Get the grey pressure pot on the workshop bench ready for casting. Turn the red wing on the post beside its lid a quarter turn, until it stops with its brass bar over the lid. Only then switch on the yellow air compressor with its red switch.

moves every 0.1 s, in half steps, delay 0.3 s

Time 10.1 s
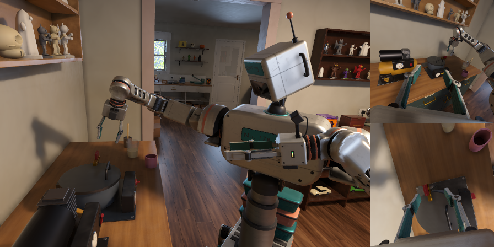C516 R410595502469594515595529514072e458565564 L533562396409524533535504594069e653597341

R500500500 L387574491500476485500
L387572491500476485480
L389572490499474483500
L388572488499474483479
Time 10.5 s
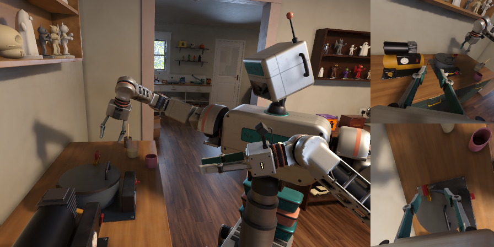C516 R412595502467593514594531514072e461562567 L512576394408533520521501598035e634597343

L386572489499474483500
L388570488500474485500
L388570488500476485500
L387570486500476485500
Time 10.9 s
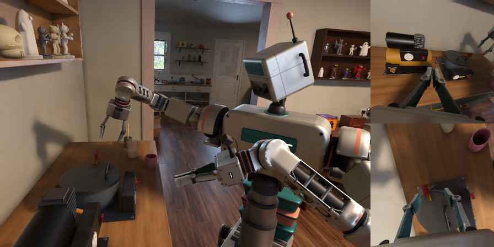C516 R412594502467593514594531514072e461562567 L495587392409541509509499600000e622596346

L385568487500476485500e404462555
L384566485500476485500e407434556
L397556484498478486500e417424554
L417544484499480487500e429434553
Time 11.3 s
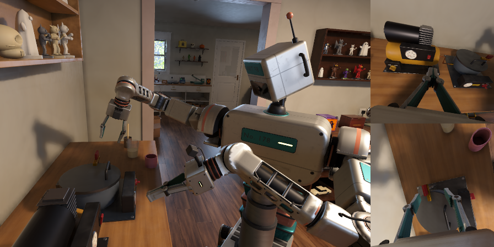C516 R412594502467593514594531514072e461562567 L473600390414551495494499600000e601594357

R500500500 L444530487e451456539
L470514491501492497500
hold
hold
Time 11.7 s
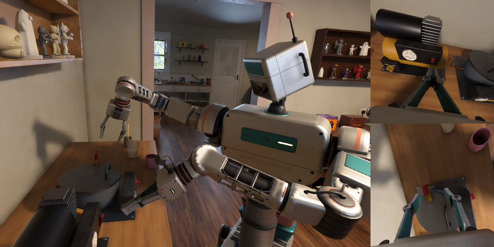C516 R412595502467593514594531514072e461562567 L458608387419557486483500599000e588583365

hold
L498500501
L496504500
L491506500
L488508499
L488508497
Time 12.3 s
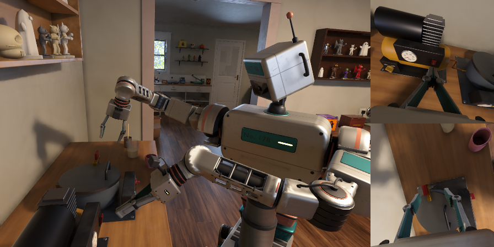C516 R412594502467593514594531514072e461562567 L456609387419557485481500598000e587582366

L488506499
L487506499
L487506499e491492508
L487508499e491490508
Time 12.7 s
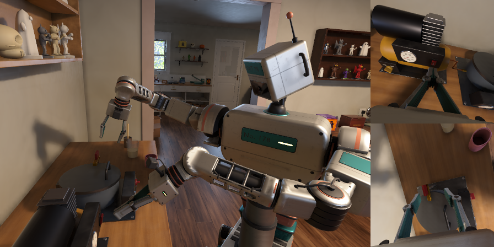C516 R412594502467593514594531514072e461562567 L455610387419557485481500598000e586583367

L488506497e492490508
L488508499e492494508
L488508499e491496508
L487508499e491494508
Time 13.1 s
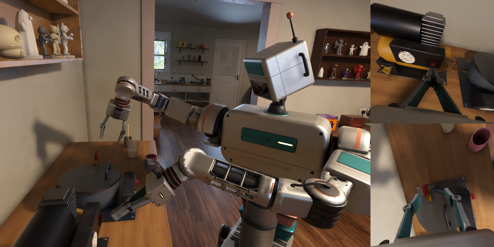C516 R412594502467593514594531514072e461562567 L453611387419557485481500598000e585582369

L486504497e490496511
L486502497e490498511
L486500497e490502513
L487500499
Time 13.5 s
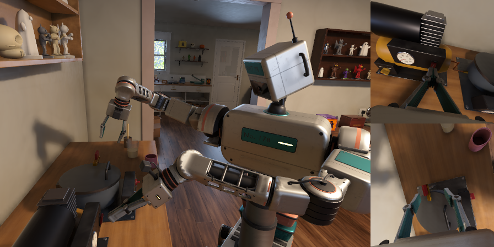C516 R412595502467593514594531514072e461562567 L450613386419557485481500598000e583581370

L488500497
L488500499
L488500499
L488502497
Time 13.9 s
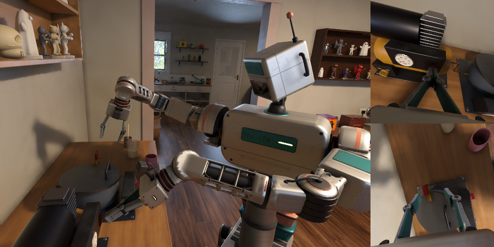C516 R412594502467593514594531514072e461562567 L448613386419557485481500598000e581581372

L500500500
hold
hold
hold
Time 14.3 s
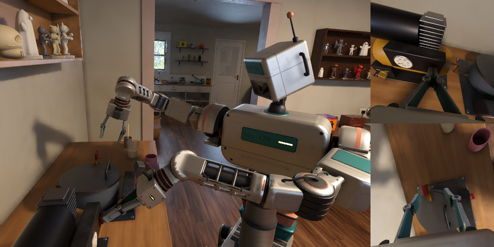C516 R412594502467593514594531514072e461562567 L447613385419557485481500598000e581581373

hold
hold
L503502501
L521502504
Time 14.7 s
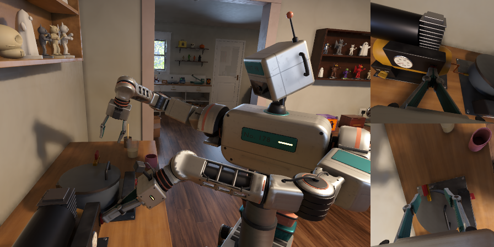C516 R412594502467593514594531514072e461562567 L447613385419557485481500598000e581581373

L544500507500500500522
L577488512
L601474517500500500540
L616460521499500498540
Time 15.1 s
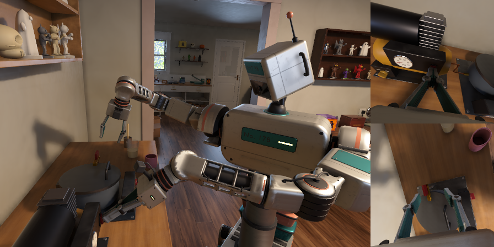C516 R412595502467593514594531514072e461562567 L448613386419557485481500598000e581581372

L619452522499500498540
L602450519499500498527
L579456516
L546470510
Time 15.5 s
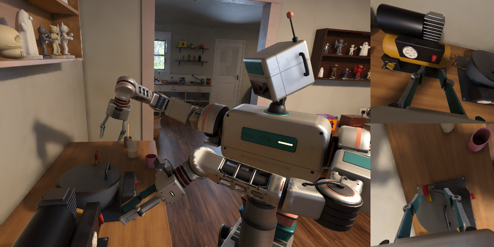C516 R412594502467593514594531514072e461562567 L465608389419557484481500598049e594577359

hold
hold
L502498499
hold
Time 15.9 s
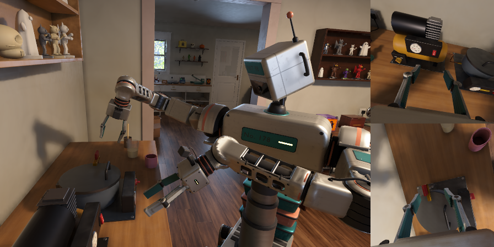C516 R412594502467593514594531514072e461562567 L477602391419557484481500598072e600573355

hold
hold
hold
hold
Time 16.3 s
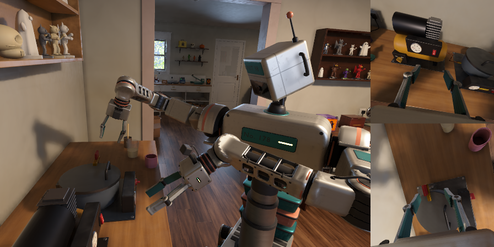C516 R412594502467593514594531514072e461562567 L478601391419557484481500598072e601572355

hold
hold
hold
hold
